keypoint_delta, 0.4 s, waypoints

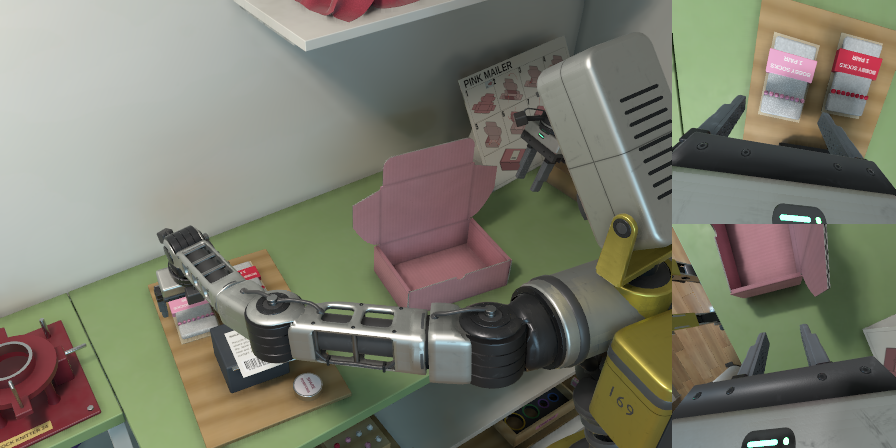R 408 872 1232, -29 95 -12, -39 0 92, 44. L -300 968 964, -13 95 30, 92 0 40, 102. Base. Camera 1060, -1 63 78, 100 2 0

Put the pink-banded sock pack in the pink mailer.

R500500500 L500565502502500499501500501 B500500500
